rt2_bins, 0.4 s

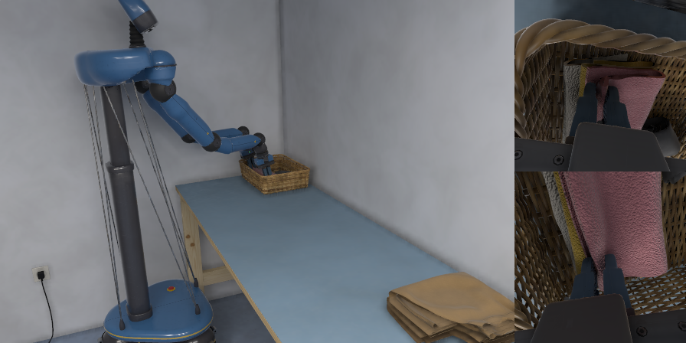R 648 -29 69, 22 -1 -98, 98 -4 22, 12. L 658 214 68, 22 -1 -98, 97 -5 22, 12. Base. Camera -343 -2194 788, 38 88 -28, 91 -41 -5

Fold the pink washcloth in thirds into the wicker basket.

0 126 128 129 128 128 128 190 126 129 129 128 128 128 190 128 128 128
